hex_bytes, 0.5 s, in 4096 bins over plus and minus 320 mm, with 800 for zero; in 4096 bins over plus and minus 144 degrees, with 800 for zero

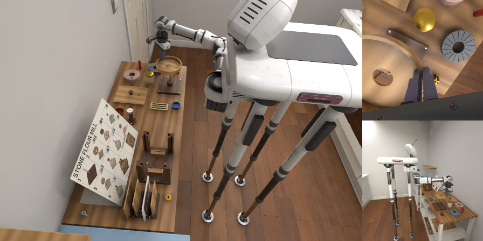R -71 883 1235, 0 100 -1, -56 1 83, 5. Base. Camera 1073, 4 77 63, 100 -5 0

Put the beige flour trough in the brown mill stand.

7DB7FB853800800800FFF800800800
